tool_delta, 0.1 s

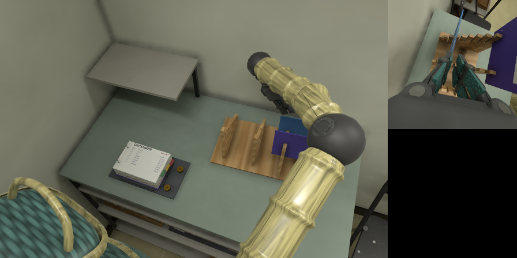R 261 960 774, 49 85 -19, -34 -1 -94, 12. Base. Camera 1213, -9 80 59, 99 11 0

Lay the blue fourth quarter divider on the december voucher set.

R487499521501501500500
